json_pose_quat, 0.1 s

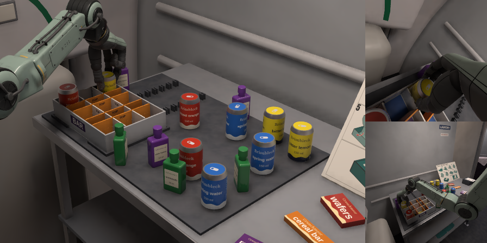R 671 22 948, 0 1 -100, 100 9 0, 47, tips 18 22 149, 31 88 150, 8 88 150, -13 52 67. Camera -464 -716 1556, 80 36 -49, 40 -91 -1
{"arm": {"position": [0.671, 0.022, 0.948], "rotation": [0.003, -0.676, -0.737, -0.005], "gripper": 0.047, "thumb": [0.018, 0.022, 0.149], "index": [0.031, 0.088, 0.150], "middle": [0.008, 0.088, 0.150], "ring": [-0.013, 0.052, 0.067]}}

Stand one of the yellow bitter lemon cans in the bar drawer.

{"arm": {"position": [0.670, 0.022, 0.946], "rotation": [0.002, -0.676, -0.737, -0.005], "gripper": 0.048, "thumb": [0.018, 0.022, 0.148], "index": [0.031, 0.089, 0.150]}}
